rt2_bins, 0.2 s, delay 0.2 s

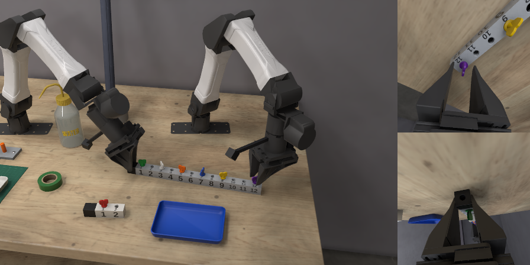R 279 93 20, 16 59 -79, -97 25 0, 25. L 364 437 45, 0 -1 -100, -95 -33 0, 32. Camera 1117 256 710, -82 3 -57, 3 100 1

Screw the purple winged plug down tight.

0 128 128 128 128 128 128 206 128 128 128 128 127 125 255
